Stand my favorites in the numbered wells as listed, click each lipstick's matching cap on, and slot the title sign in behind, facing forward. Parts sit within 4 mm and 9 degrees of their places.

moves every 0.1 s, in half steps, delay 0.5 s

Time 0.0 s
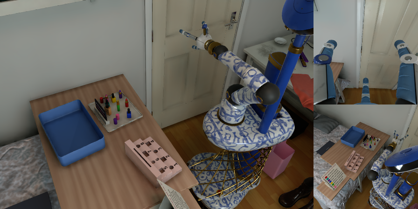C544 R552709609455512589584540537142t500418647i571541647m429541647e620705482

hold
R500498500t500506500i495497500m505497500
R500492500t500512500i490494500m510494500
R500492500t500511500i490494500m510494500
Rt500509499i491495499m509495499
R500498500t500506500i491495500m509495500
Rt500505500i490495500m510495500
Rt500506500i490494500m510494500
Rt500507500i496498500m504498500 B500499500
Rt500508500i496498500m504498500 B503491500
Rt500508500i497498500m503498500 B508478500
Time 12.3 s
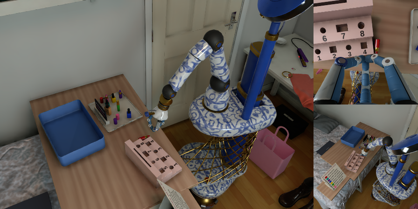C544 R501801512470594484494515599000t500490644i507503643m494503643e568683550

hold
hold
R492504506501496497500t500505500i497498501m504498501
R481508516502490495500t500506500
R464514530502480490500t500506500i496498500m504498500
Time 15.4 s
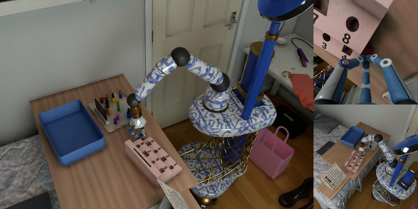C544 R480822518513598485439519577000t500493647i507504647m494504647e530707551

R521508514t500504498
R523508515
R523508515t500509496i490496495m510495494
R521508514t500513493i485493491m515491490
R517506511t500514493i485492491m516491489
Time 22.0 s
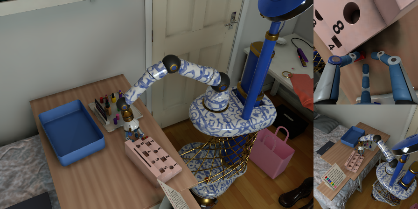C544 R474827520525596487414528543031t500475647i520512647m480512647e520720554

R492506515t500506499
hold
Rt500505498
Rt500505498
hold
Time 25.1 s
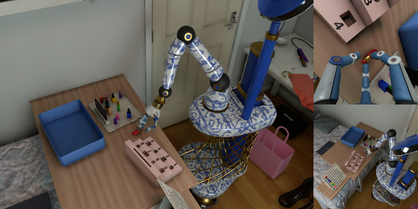C544 R486819534450579465419471550029t500478647i520512647m480512647e539697586

hold
hold
hold
R493502504
R485508510
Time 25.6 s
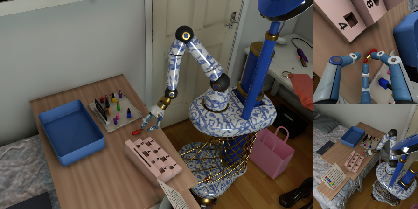C544 R488819534444574463421466552029t500478647i520512647m480512647e538700592

R473514517500502500500
R466516517
R470518511
R477520503
R482520496
R484518490
R488516490
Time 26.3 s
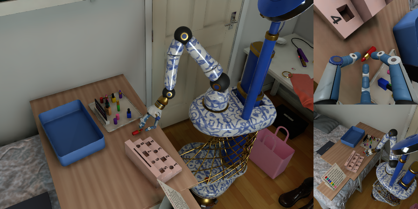C544 R484821537444574463422467552029t500478647i520512647m480512647e536702594

R490512494
R494508497
hold
Rt500498501
Rt500503501i495497500m504497500
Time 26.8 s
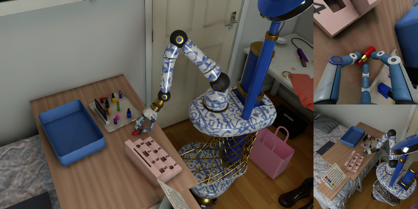C544 R478826536444574463422467552029t500478647i520512647m480512647e531708594

hold
Rt500504501
Rt500504500i500499499m504497500
Rt500501500m504498500
Rt500503499i496497498m502499499
Rt500506497i489494496m507495496
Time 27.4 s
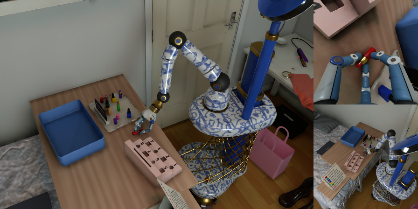C544 R477828536444574463422467552024t500482646i518511647m482511646e529709594

Rt500507497i488494496m508494495
Rt500506497i491495496m506496496
R500504500t500505498i492495497m506496497
hold
hold
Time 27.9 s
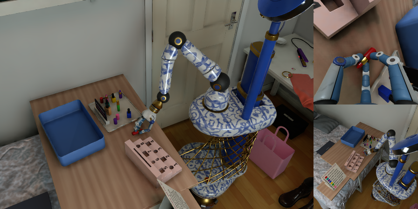C544 R477828536444574463422467552019t500484647i517510646m485509647e529710594

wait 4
R502498499
R502492499
R500482500
R500476500t500507497i493496497m508494496
R502476499t500508496m509493495
R500478500t500509496i496497498m510492494
R500486500t500510495i495497497m511491493
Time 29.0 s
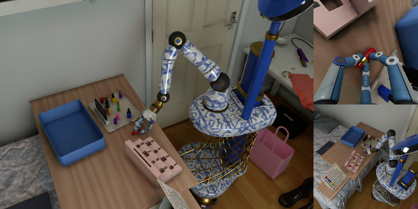C544 R477827536443574463422466553017t500485646i516509646m486509646e529710594

Ri494497497m511490493
hold
hold
Ri496498498m510489493
hold
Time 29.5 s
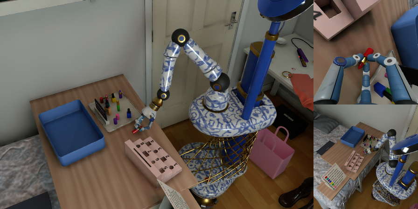C544 R477822536444574464422466552013t500486646i511506645m487509646e533705593

hold
R500486500t499509496i497499499m509488494
R502470499t499509496i498499500m508489494
R507446492506492503500t499508496i499500500m507489495
R514432484513480507500t499509496i500500501
